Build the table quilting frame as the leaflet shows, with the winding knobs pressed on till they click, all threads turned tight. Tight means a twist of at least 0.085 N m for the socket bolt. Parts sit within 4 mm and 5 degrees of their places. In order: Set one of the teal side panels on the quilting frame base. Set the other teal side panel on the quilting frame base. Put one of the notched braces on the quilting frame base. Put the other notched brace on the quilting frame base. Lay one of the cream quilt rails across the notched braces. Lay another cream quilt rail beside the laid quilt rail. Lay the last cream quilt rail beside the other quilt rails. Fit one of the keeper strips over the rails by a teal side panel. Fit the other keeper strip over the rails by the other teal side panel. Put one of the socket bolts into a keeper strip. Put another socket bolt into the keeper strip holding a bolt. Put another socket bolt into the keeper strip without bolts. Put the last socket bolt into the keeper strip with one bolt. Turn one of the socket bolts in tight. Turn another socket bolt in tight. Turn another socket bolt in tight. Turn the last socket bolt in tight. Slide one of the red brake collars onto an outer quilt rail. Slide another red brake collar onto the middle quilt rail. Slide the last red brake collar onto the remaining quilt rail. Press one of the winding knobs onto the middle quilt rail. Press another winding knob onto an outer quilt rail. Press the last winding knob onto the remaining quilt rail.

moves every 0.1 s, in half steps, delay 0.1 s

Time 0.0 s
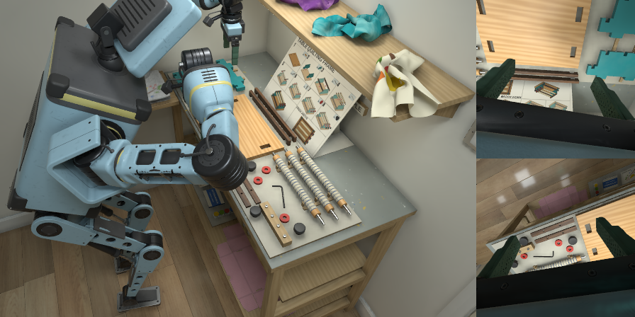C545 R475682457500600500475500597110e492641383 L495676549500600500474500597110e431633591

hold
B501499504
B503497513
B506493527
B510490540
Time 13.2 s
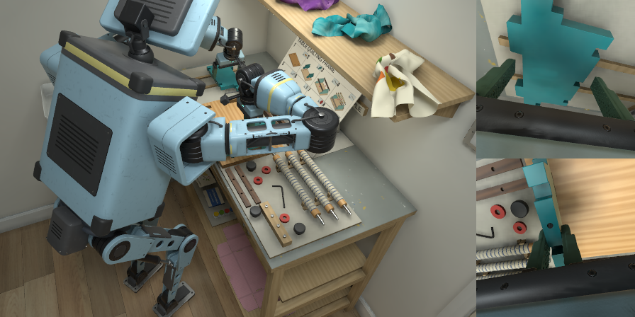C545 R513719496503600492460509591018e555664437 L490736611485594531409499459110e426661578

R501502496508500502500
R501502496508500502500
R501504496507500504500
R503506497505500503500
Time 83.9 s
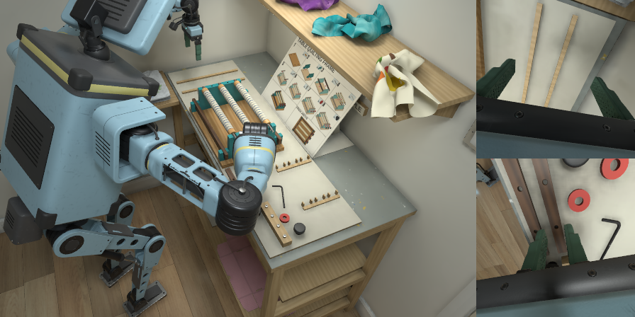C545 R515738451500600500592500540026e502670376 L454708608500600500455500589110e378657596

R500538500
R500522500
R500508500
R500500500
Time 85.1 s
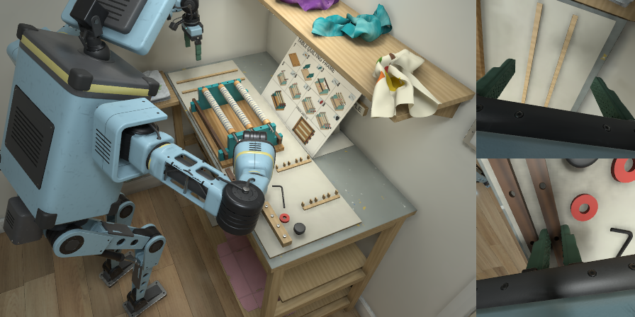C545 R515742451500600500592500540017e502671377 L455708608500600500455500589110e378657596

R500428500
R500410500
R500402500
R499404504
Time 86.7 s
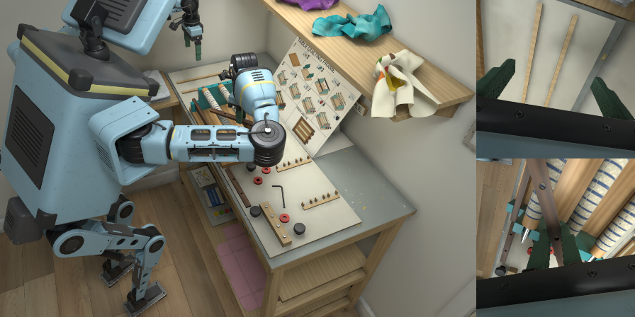C545 R505709505499600499538501593017e520666431 L455708608500600500455500589110e379657596

R481500598500460500500e489500600
R481500600500460500500e482498601
R481504600500460500500e475498597
R482498601502458499500
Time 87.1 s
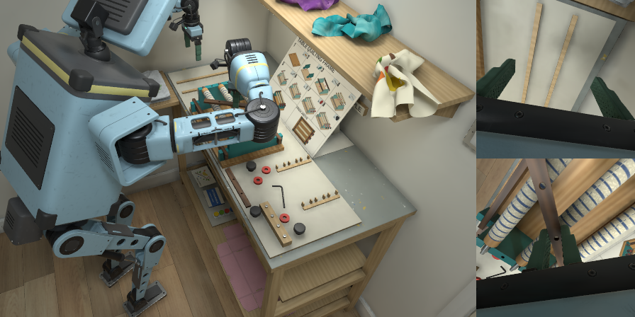C545 R500709527499600498508502600017e516665453 L454708608499600500455500589110e379657596

R482498601502458500500
R481504598502460500500
R483504597502462499500
R484508593502462499500
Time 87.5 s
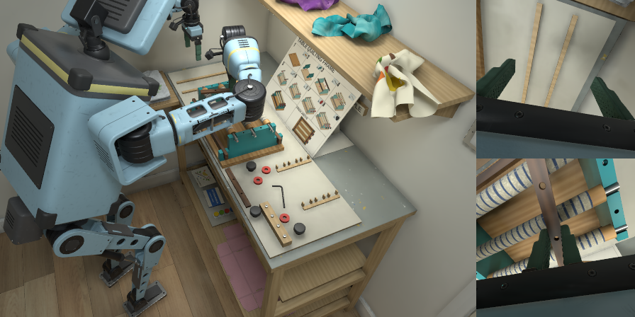C545 R496709549499600499477501597017e506664474 L455708608500600500455500589110e379656596

R486510575500470500500
R490512551500480500500
R498508526502488499500
hold
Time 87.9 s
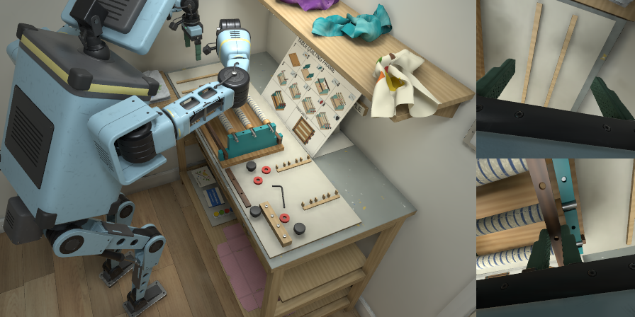C545 R494711561499600499460501592017e497664485 L454708608500600500455500589110e378656596

hold
hold
hold
R497502503
R496502507
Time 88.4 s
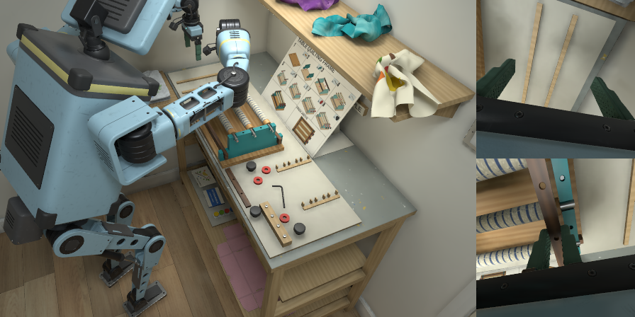C545 R494711561499600499460500592017e497664485 L455708608500600500455500589110e378656596

R496502509
R496502507
R496502507
R496502507
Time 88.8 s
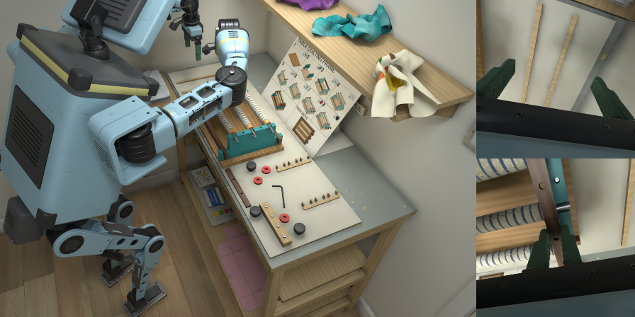C545 R493712563499600499460500592017e495664487 L454708608500600500455500589110e378656596

R496504509
R496504509
R496502507
R498502508
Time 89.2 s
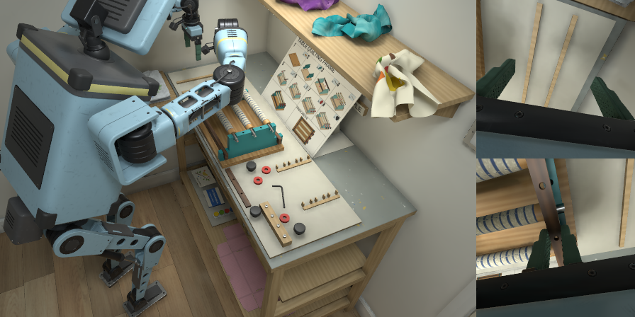C545 R492713565499600499460500592017e493665488 L454708608500600500455500589110e378656596

R498502508
R496504507
R497508503
R500510500
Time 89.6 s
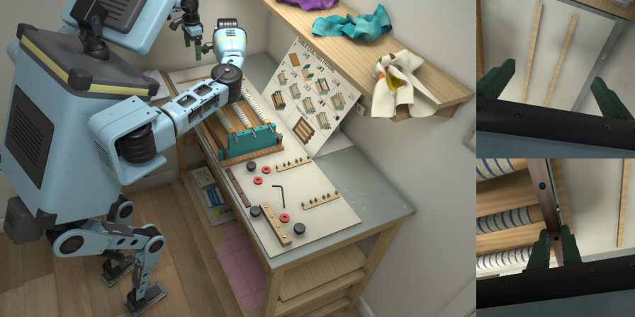C545 R491713566499600499460500592017e492665490 L454708608500600500455500589110e378656596

R502510499
R500508500
R500506500
R500500500
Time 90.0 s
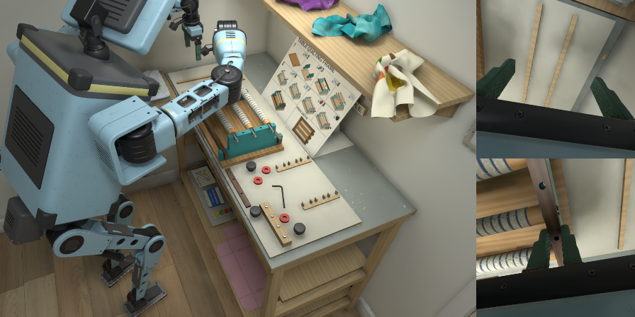C545 R491715566499600499460500592017e492666490 L454708608500600500455500589110e379656596

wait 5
R500500500500500502513
hold
hold
hold
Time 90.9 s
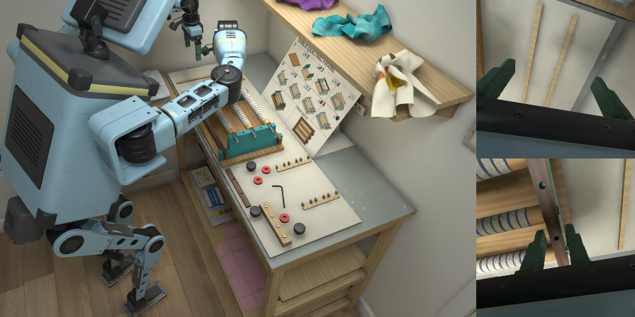C545 R491715566498600499460500592030e492666490 L455708608500600500455500589110e378656596

R500494500
R501478496500502500500
R502466484500506500500
R504472456500516500500
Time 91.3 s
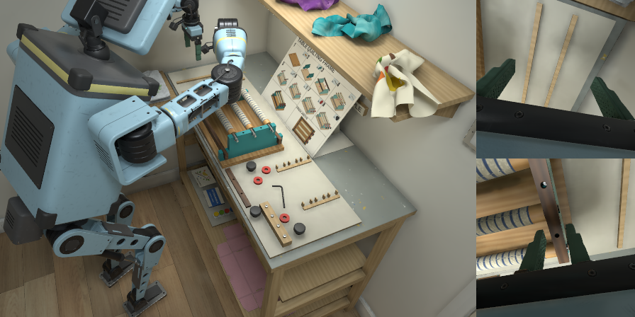C545 R492711565498600499462500593030e493664488 L454708608500600500455500589110e378656596

R508486430500528500500
R513496409500536500500
R514500396498538500500
R513502394498540501500
